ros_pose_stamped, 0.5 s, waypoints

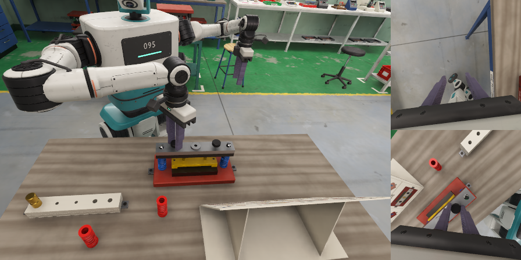R 419 -92 153, 0 0 -100, -100 -2 0, 29. L 270 420 179, 0 0 -100, 81 -58 0, 60. Base. Camera 804 -397 643, -53 54 -66, 67 74 7
right_pose: {position: {x: 0.4193, y: -0.0918, z: 0.1529}, orientation: {x: 0.715, y: -0.699, z: 0.000, w: 0.000}}
right_gripper: {position: 0.0286}
left_pose: {position: {x: 0.2702, y: 0.4202, z: 0.1786}, orientation: {x: -0.890, y: -0.456, z: -0.001, w: 0.001}}
left_gripper: {position: 0.0604}
base: {forward: 0.0000, left: 0.0000, turn_left: 0.000}

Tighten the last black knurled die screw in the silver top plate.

right_pose: {position: {x: 0.4197, y: -0.0925, z: 0.1537}, orientation: {x: 0.961, y: -0.275, z: 0.000, w: 0.001}}
right_gripper: {position: 0.0436}
left_pose: {position: {x: 0.2697, y: 0.4201, z: 0.1788}, orientation: {x: -0.890, y: -0.456, z: -0.001, w: 0.001}}
left_gripper: {position: 0.0598}
base: {forward: -0.0005, left: 0.0000, turn_left: 0.000}
